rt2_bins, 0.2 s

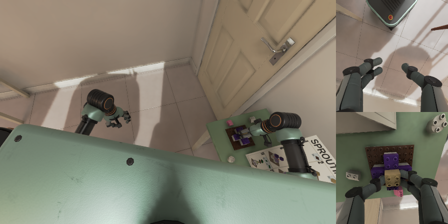R 389 -365 804, 6 9 -99, -41 91 6, 25, tips 0 -20 143, 12 22 145, -12 22 146. L 315 310 837, 0 0 -100, -67 74 0, 42, tips 0 30 146, 12 -29 147, -12 -28 146. Base. Camera 108 14 1502, 43 8 -90, 19 -98 0

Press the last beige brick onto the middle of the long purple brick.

0 128 128 133 128 128 128 234 128 128 128 128 128 128 128 128 128 128 128 128 128 128 128 171 128 128 128 128 128 128 128 128 128 128 128 128
